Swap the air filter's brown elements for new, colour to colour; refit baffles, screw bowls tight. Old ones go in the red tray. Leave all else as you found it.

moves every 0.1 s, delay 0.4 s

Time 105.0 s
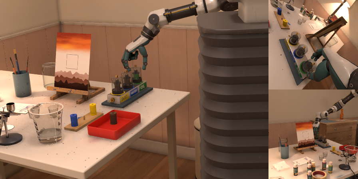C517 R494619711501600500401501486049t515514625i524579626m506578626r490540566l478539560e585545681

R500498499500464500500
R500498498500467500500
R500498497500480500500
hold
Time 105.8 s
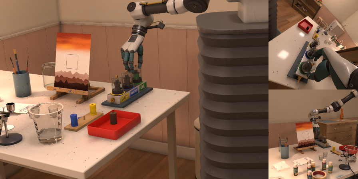C517 R493619710500600500442500418049t515514625i524579626m506578626r490540566l478539560e557545677

R502497498
hold
R502497498500500500500
R501498498
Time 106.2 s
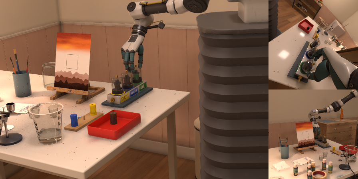C517 R493619711500600500442500419049t515514625i524579626m506578626r490540566l478539560e556545677

hold
Rt500505500i500494500m500494500
R501497498500502500500
R501497499500507500500t500505500i500494500m500494500
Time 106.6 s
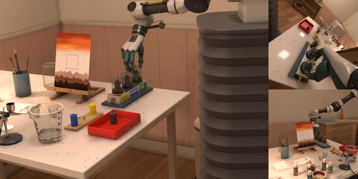C517 R494619710500600500442500419049t515514625i524579626m506578626r490540566l478539560e557545677

R502498500501520500500t500502499i499499499m500498499
R502498500501533500500t501510498i499495499m500495498r500501499l501500499
R502498499500538500500t502517497i498491498m500492497r500500497l501500497
R502498499500536500500t502520496i498488498m500489497
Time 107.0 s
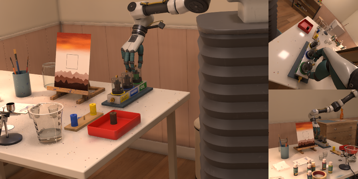C517 R494619710500600500438500421042t514517625i524574626m506575626r490540566l478539560e559545678

R501498499500533501500t502518496r500500497l501500497
R501498499500533501500t502518496i499488498m500488497r500500497l501501497
R501498499500532500500r500500497
R501498499501532500500r500500497l500500498
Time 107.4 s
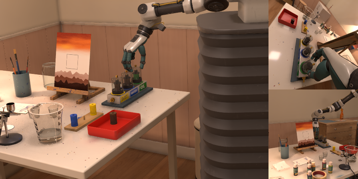C517 R494619710501600500411501455040t514520624i524575625m506575625r490540564l479539558e574545681

R501498499501532500500r500500497l500500498
R501498499501533501500
R500498499501535500500
R500498499500537500500t502519496r499501499l500501499
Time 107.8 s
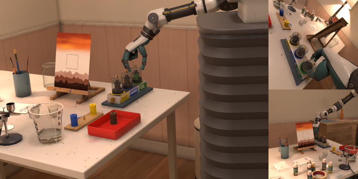C517 R494619710501600500400501500039t515520624i525574625m506574626r491540560l480540554e586545681

R500498499500541500500
R501498499501548500500
R500498499501554500500r500501499l500501499
R500498499501556500500
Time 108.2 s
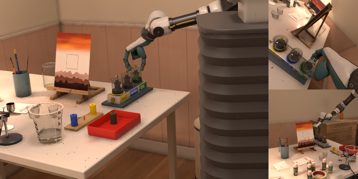C517 R494619710500600500412501548039t515520624i525574625m506574626r491540558l479540553e590553674

R500498499501557500500
R500498500500557499500r500502499
R501498500500556499500
R501498500500556499500
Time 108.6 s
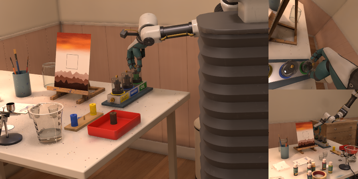C517 R494619710500600500476500597039t516520624i525574625m506574626r490541557l478541551e576566658

R501498499501550500500
R501498499501529500500
hold
R502497499500501500500
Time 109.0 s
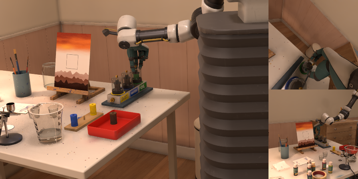C517 R494619710500600499556501583039t515519624i525573625m506573626r490543556l478541551e551564651

hold
hold
R501498499500499500500t501513498i499493499m500493498
R501498499500497500500t500503500i500498500m500498500
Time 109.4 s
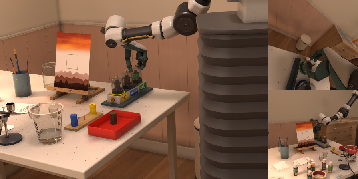C517 R494619710500600500575500566039t515519624i525573625m506573626r490543556l478541551e543560650

R501498499500494500500t500498500i500502500m500502500
R501498499500487500500t500497500i500504500m500504500
R500498500500471500500t500496500i500504500m500504500
R501498500500454500500m500503500
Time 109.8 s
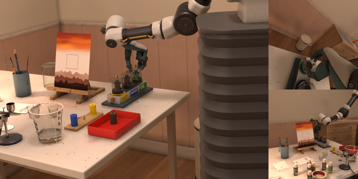C517 R494619710500600500574500568040t515518625i525574626m506573626r490543556l478541551e544561650

R502498499500446500500t500499500m500502500r500499502l500499501
R502498498500444500500i499501500r500497503l501497503
R500498499500444501500t500501500r500498506l500498505
R500498499500445501500i499500500r500499504
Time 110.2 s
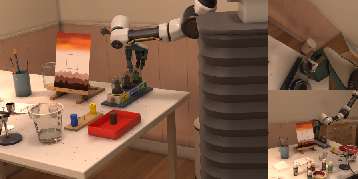C517 R493619710500600500550500586048t515515625i525578626m506577626r490543556l478541551e550564650

R499498499500445501500r500500503l500500502
R499498498499446501500r500500502l501500502
R500498499499452501500r500500502
R500498499500459501500r500500502
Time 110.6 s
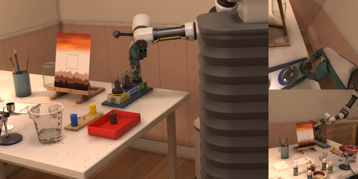C517 R494619710501600500471500596049t515515625i524579626m506579626r490540561l478539555e574566657

R499498499500463500500r500500502l500500502
R499498500499466500500r500500502
R500498500499468500500
R500498500500469500500
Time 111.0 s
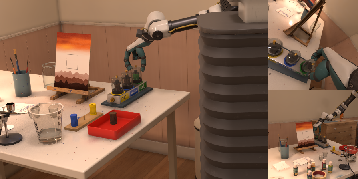C517 R494619710501600501410500544049t515515625i524579626m506579626r490540564l479539557e590553673

R500498500500468500500
R499498499500467500500
R499498498499467500500
R500498498499466500500
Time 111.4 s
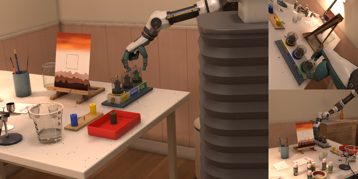C517 R494619710501600500400501503049t515515625i524578626m506579626r490540566l479539559e589547679

R500498499500464500500
R500498499500463500500
R500498498500467500500
R500498497500481500500
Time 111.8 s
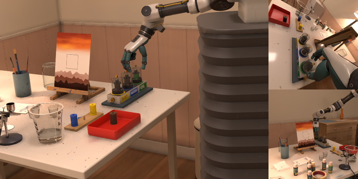C517 R494619711501600500410501457049t515515625i524578626m506579626r490540566l479539559e579545681

hold
hold
R503497499
hold
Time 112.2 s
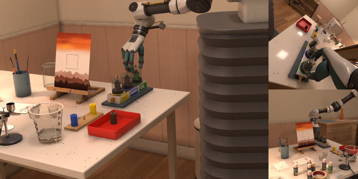C517 R493619710500600500442499419049t515515625i524578626m506579626r490540566l479539559e556545677

hold
R501498498500502500500t500505500i500494500m500494500
R501498498500506500500
R501498500501519500500t500505500i500494500m500494500
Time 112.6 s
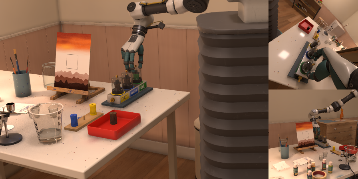C517 R494619710500600500442500418049t515515625i524578626m506579626r490540566l479539559e556545677

R501498500501532500500t500504499i500497499m500498499
R502498499500537500500t501511498i499493499m500494498r500500498l500501499
R502498499500536500500t501518496i498490498m500491497r500500497l501500497
R501498499500534500500t502520496i498488498m500489497l501501497
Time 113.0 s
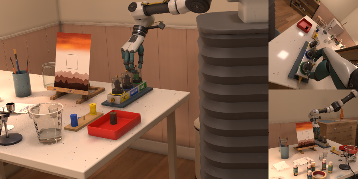C517 R493619710500600500436500423043t515517625i524575626m506575626r490540566l479539559e558545678

R501498499501532501500m500489496r500500497
R501498499501532501500t503518496r500500497l500500498
R501498499500532500500l500500498
R501498499500532500500r500500497l500500498
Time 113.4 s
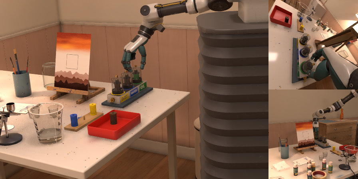C517 R494619710501600500406501465040t514520624i524575626m506575626r490540563l479539557e578545681

R500497499501532500500
R500497498501535500500r500501497l500501498
R500498498501538500500
R500498499501540500500
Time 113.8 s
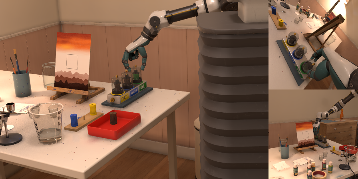C517 R494619710501600499401501517040t515520624i524574626m506574625r491540560l479540554e589548678

R500498499501547500500r499501499l500501499
R500498499501553500500
R500498499501557500500
R500498500501557499500i498488497m500490497r500501499l500500499
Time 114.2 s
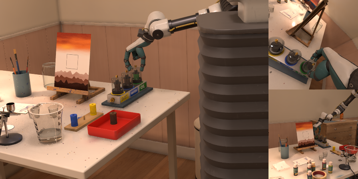C517 R494619710500600499419501559040t515520624i524574626m506574625r491541557l479541552e589555671

R500498500501557499500
R500498499501557499500
R501497499500556499500
R501497499500551499500
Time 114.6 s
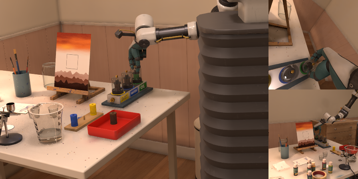C517 R494620710499600499484500599040t516519624i524574626m506574625r490542557l478542552e577566658

R501497499501532499500
Rt502520496i499490498m500492498r500501500
hold
hold
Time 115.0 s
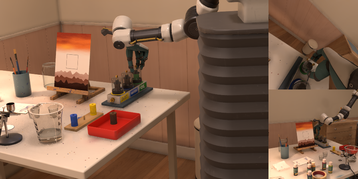C517 R494620710500600499562501579040t515519624i524573625m506573625r490542556l478542551e552564650

R501497499500499500500t502514498i499493499m500494499
R501497499500498500500t500504500i499498500m500498500
R501497499500494500500t500499500i500501500m500501500
R501498499500487500500t500497500i500503500m500503500
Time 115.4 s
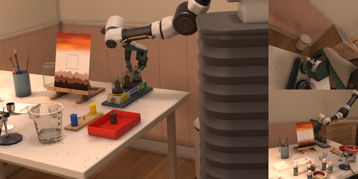C517 R494620710500600500575500566040t515519624i524573625m506573625r490543556l478542551e543560650

R501498499500470500500t499497500i500503500m500504500
R501498499500454500500t499498500
R502498499500447500500i500502500r500499502l500499501
R501498499500446501500r500498503l500499504
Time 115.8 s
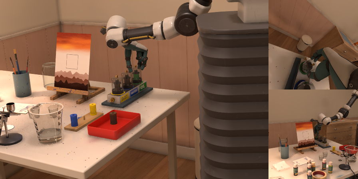C517 R494619710500600500570500571043t515517625i524575626m506575626r490543556l478542551e544561650

R500498499500445501500r500498507l500499503
R500499499500445501500t500501500m501500499r500500504l501499505
R500499499500444501500r500499503l501500503
R500498499499445500500r500500502l500500503
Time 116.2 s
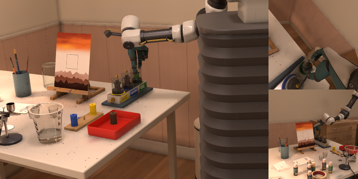C517 R494619710501600500512500599048t515515624i524578626m506578626r490543557l478541551e562567652

R499498499499453500500l500500502
R499498499499460501500r500500502
R499498499499464501500r500500502
R500498500499466501500l501500501
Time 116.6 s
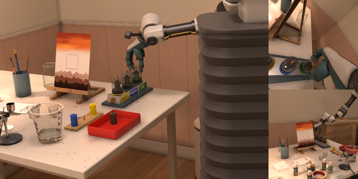C517 R494620710501600500428501570048t515515625i524578626m507578625r490541563l478540557e587559667

R500498500500468500500r500499501
R500498500500469500500r500499501
R500498500500468500500l500499501
R500498499500467500500
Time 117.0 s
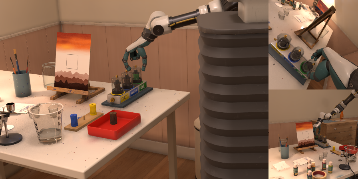C517 R494619710501600500404500527048t515515625i524578626m507578625r490541565l478540558e590552675

R499498498499467500500
R499498498499466500500
R500498498500465500500
R500498499501465500500
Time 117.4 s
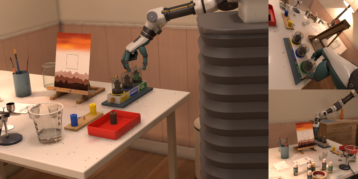C517 R494620711500600501402501481048t515515625i524579626m507578625r490540566l479539559e585545681

R500498498500467500500
R500498497500478499500
R501498497500492499500
hold
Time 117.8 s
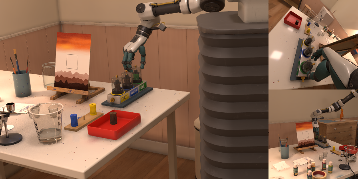C517 R494620711500600500423500436048t515515625i524579626m507578625r490540566l479539560e571546680

hold
hold
R501497499501502500500t500505500i500494500m500495500
R501498499501506500500
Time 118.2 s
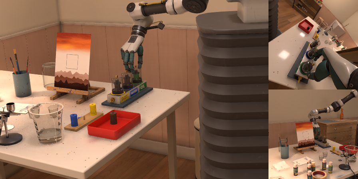C517 R493620710500600500442500418048t515515625i524579626m507578625r490540566l479539560e556545677

R501498500501519500500t500505500i500494500m500495500
R502498500500532500500i499498500m500499500
R502498499500537501500t501511498i498494499m499496499r500501498l500501498
R502498498500536501500t502519496i498490498m499492498r500500497l501500497
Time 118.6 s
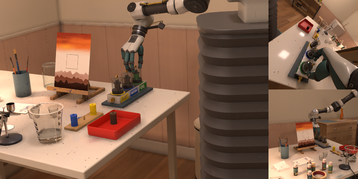C517 R494619710500600500440500420044t515517625i524576626m507576625r490540566l479539560e556545677

R501498498500534501500t503519495i499488497m499490497r500500497l501501497
R500499498500533500500t503520495i499486497m500488496r500500497l501501497
R500498498500532500500m500488497r500500497
R501498498500532500500r500500497l500500498
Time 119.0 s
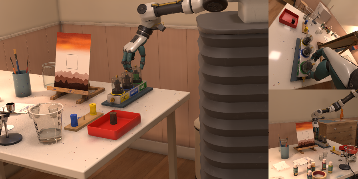C517 R494620711501600501412501453041t514520624i524575626m506576625r490540565l478539559e573546680

R501498498501532501500r500500497l500500498
R500498498501532501500
R500498498501534500500t504520496r500501497l500501498
R500498499500537500500
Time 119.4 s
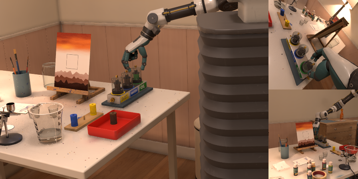C517 R494620710501600500400501499040t514520624i524575625m506575625r490540561l479540555e586546680

R500498499500539500500
R500498499501546500500r499501499l500501498
R500498499501553500500
R500498499501557500500
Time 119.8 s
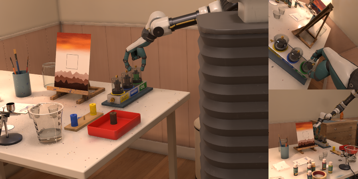C517 R494620710500600500411500546040t514520624i524575625m506575625r491541558l479541553e590553674

R500498499501557499500t502521495m500490497r500502499
R499498499501557499500
R499498499501557499500
R500498499500557499500
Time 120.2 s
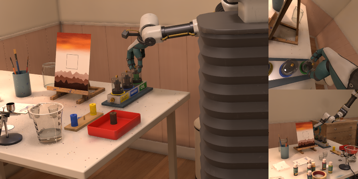C517 R494620710499600499472500596040t516519624i524574625m506574625r490542556l478542551e577566658

R500498499500553499500
R500497499501535499500
hold
R501497499
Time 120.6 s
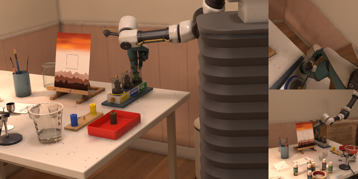C517 R494620710500600500542500591040t514519624i524574625m506573625r490543556l478542550e559566651

hold
Rt503516497i499492499m500493498
Rt501506499i500497499m500498499
R501498499500498500500t499499500i500501500m500501500
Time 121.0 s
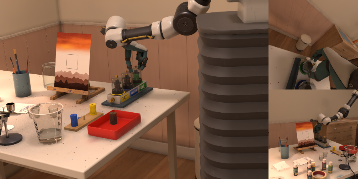C517 R494620710500600500575500566040t514519624i524573625m506574625r490543556l478542550e543560650

R501498499500494500500t500497500i500503500m500503500
R501498499500487500500t500496500i500504500m500504500
R501498499500471500500i500503500m500503500
R501498500500454500500t500499500r500499502l500499501
R502498499500446500500t501500500r500500504l501498505
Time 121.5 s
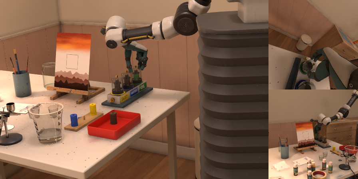C517 R494620710500600500573500568043t514517624i524575625m506575625r490543556l478542550e543561650

R501498499500445501500i499500500r500499504l500499504
R500498499500444501500t501501500r500497504l501498504
R500498499500445500500r500497504l500499504
R500498498500445500500r500499504l500499504
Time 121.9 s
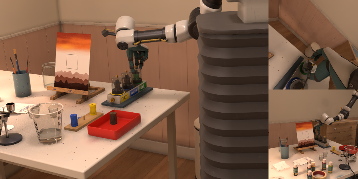C517 R494620710501600500522500598049t514514624i524578625m506578625r490543558l478541552e562567652

R500499498499446501500r500501503
R500498499499452501500r500500502l501500502
R499498500499460501500r500500502
R499498500499464501500
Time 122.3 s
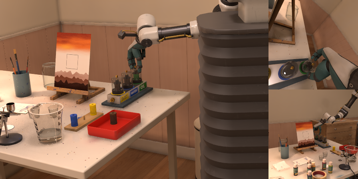C517 R494620710501600501453500588048t515515624i524578625m506578625r490540563l479539557e579565659

R500498500500466500500
R500498500500468500500
R500498500499469500500
R500498500500469500500
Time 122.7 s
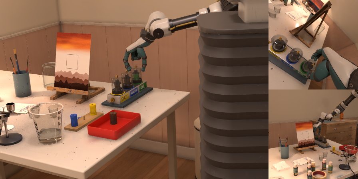C517 R494620710500600500406500533048t515515624i523578626m506578625r490540566l479539560e590552675

R499498499500467500500
R499498498500466500500
R500497498500466500500
R500498498500466500500
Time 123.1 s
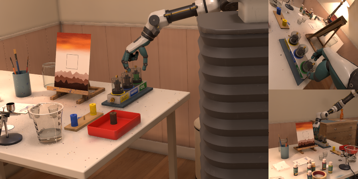C517 R494620711501600500400501493048t515515624i523579626m506578625r490540566l479539560e587546680

R500498499500465500500
R500498498500467500500
R500498497500478499500
R501498497
